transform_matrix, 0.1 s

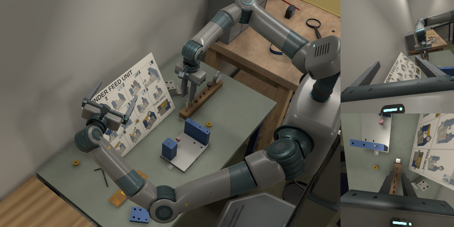R 563 -53 134, 0 0 -100, 99 -17 0, 30. L 697 286 393, 24 -96 -17, -95 -20 -23, 128. Camera 72 1131 1487, 28 -59 -76, -88 -48 4
right matrix: 0.169 0.986 -0.003 0.563 0.986 -0.169 0.000 -0.053 0.000 -0.003 -1.000 0.134; gripper: 0.030
left matrix: -0.181 -0.954 0.240 0.697 -0.219 -0.199 -0.955 0.286 0.959 -0.225 -0.173 0.393; gripper: 0.128

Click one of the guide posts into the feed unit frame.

right matrix: 0.169 0.986 0.005 0.563 0.986 -0.169 0.000 -0.052 0.001 0.004 -1.000 0.107; gripper: 0.022
left matrix: -0.182 -0.953 0.240 0.697 -0.220 -0.199 -0.955 0.286 0.958 -0.227 -0.174 0.393
